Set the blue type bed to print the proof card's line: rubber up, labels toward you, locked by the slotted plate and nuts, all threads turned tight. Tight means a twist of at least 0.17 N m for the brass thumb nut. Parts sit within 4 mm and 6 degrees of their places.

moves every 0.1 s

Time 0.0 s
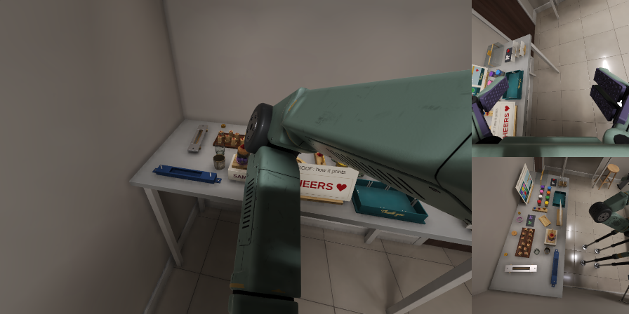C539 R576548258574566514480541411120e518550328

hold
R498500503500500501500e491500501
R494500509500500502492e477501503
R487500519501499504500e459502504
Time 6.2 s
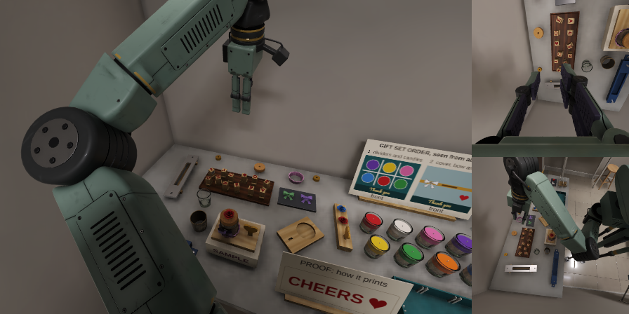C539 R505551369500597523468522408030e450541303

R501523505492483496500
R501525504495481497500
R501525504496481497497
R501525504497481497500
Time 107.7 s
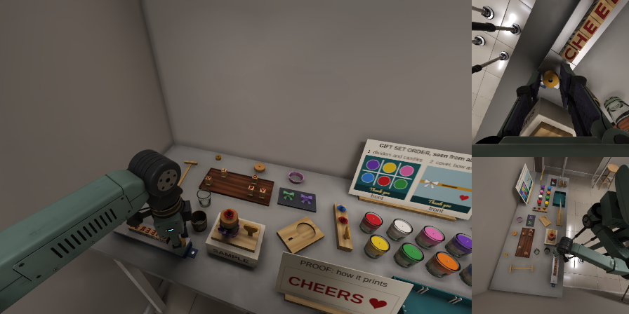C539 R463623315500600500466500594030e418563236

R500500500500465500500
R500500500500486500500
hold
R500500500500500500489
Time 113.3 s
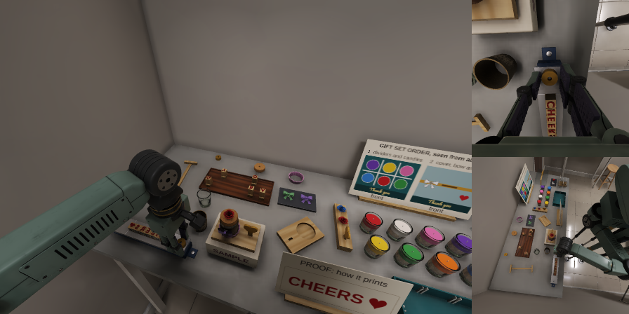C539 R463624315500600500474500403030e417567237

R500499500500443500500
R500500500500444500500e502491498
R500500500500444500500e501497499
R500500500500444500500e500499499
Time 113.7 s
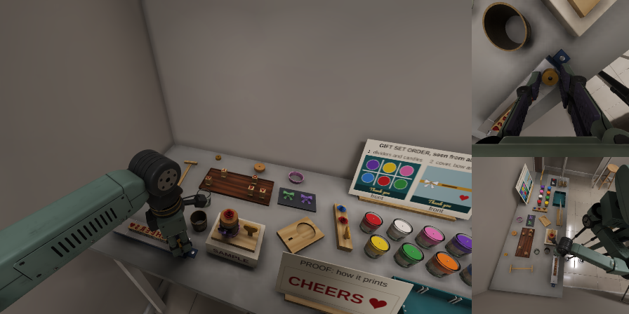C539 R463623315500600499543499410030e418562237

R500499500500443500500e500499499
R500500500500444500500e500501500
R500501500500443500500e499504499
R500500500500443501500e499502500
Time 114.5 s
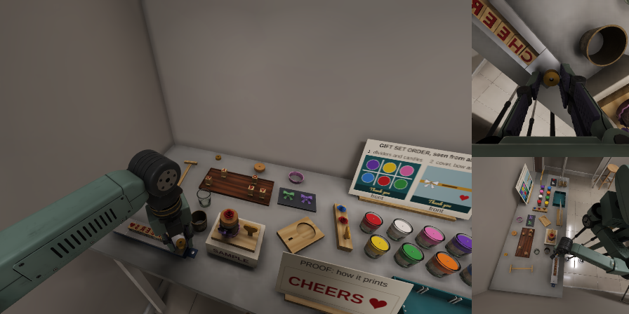C539 R463623315500600500582500558030e418563236

R500500500500444500500e499502499
R500500500500443500500e499503500
R500500500500444500500e500498499
R501500500500444500500e500499500
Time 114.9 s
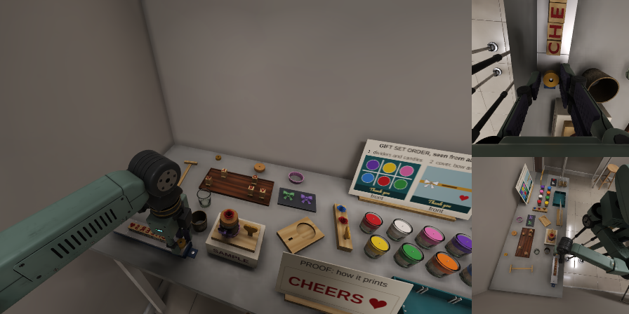C539 R463623315500600500525500597030e418563236

R500500500500444500500e500501500
R500500500500444500500e500499499
R500500500500456500500
R500500500500478500500
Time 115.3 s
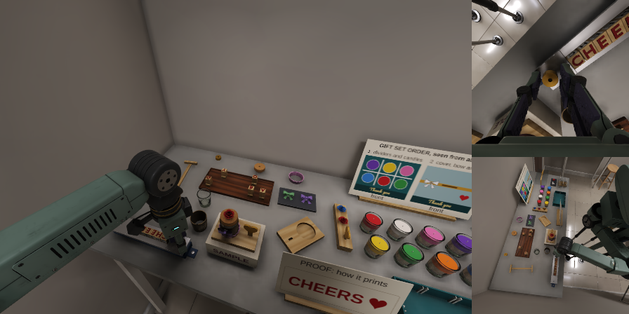C539 R463623315500600500444500583030e418562236

R500500500500493500500
hold
R500500500500500500489
hold
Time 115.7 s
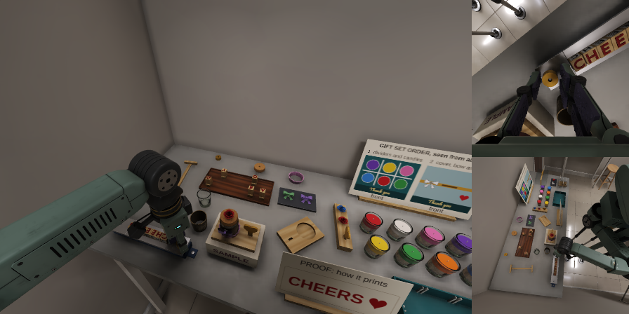C539 R463623315500600500438500579028e418561236

hold
hold
hold
R500500501500500500494
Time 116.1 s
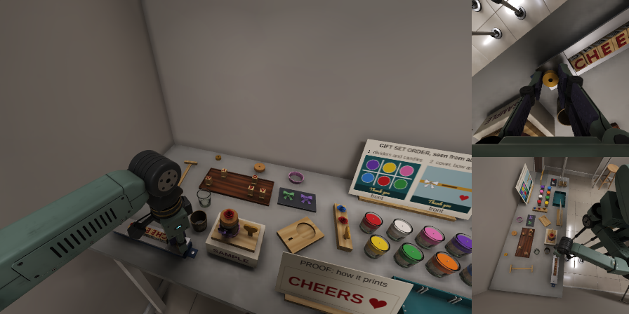C539 R463623315500600500439500579023e418561236

R500500501500512500500
R500500501500534500500
R500500500500551500500e496518502
R500500500500557500500
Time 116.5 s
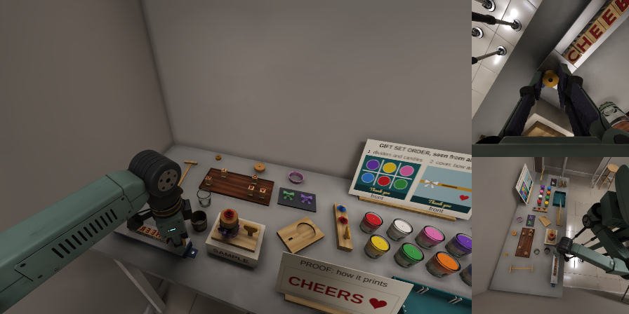C539 R463623315500600500476500597023e417565237

R500500500500556500500
R500500500500557500500
R500500500500557500500
R500499499500557500500e498517503
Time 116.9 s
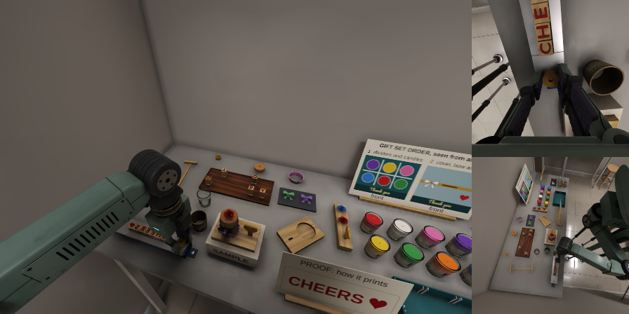C539 R463623315500600500544500590023e416571238

R500499499500557500500
R500499499500556500500e500502500
R500499499500556500500e501494499
R500499498499556500500
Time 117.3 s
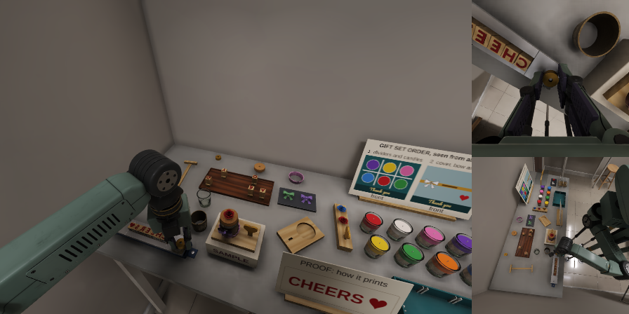C539 R463623315500600501596500529023e416574238

R499499498499556500500
R499499498499558500500e500497499
R499499498500557500500
R499499498500556501500
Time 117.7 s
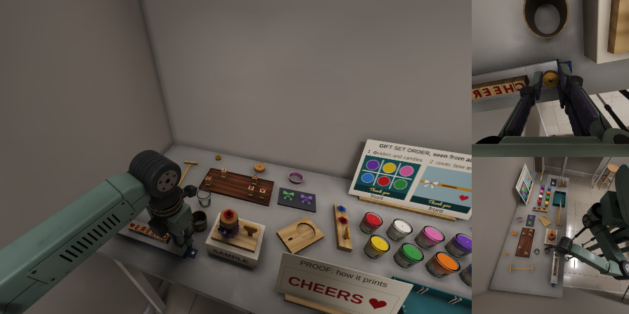C539 R463624315501600501582500442023e416575239

R498499498499556501500e500494498
R498499498499557501500e501488498
R498499498500557501500
R498499499500556501500
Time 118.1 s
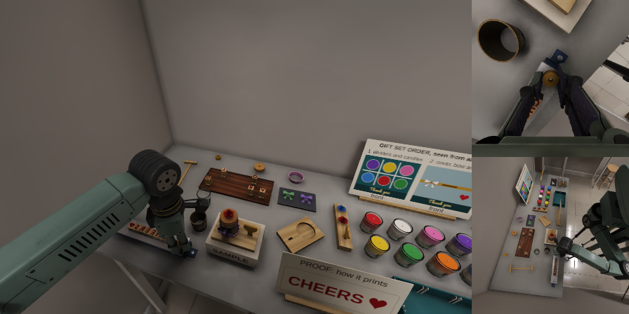C539 R463623315501600500524500403023e416575238

R498499499500556501500e501494500
R498499499500556501500
R498499499500557501500
R498499499500557501500e500501500
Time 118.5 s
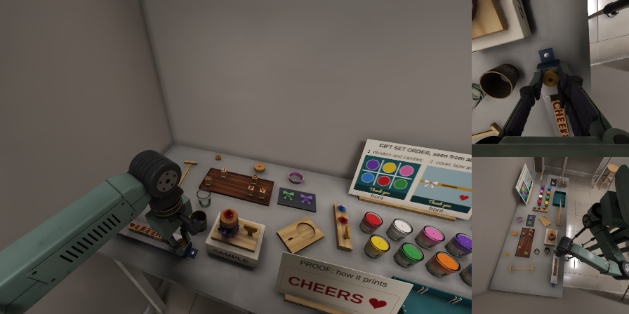C539 R464624315500600500447500415023e416576239

R498499500500557501500e501490499
R498499500500557501500
R498499500500557501500
R498499500500556501500
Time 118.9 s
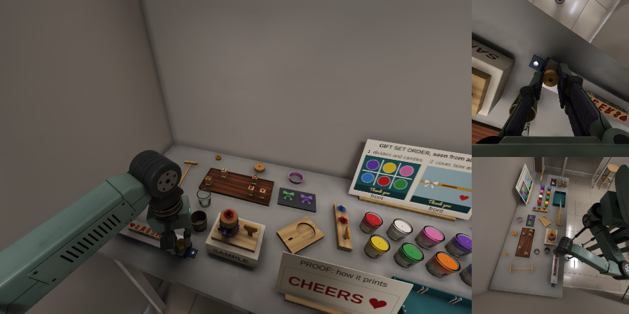C539 R464624314500600500400500491023e416577239

R498499500500544500500
R498499500500523500500
hold
hold
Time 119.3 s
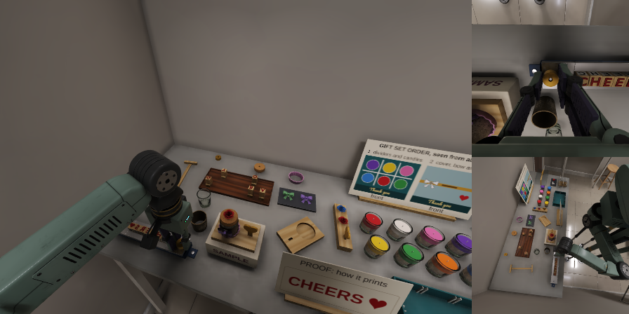C539 R463624314500600500405501531023e415580240

R499499500500499501510
R499499500500499501507
hold
hold
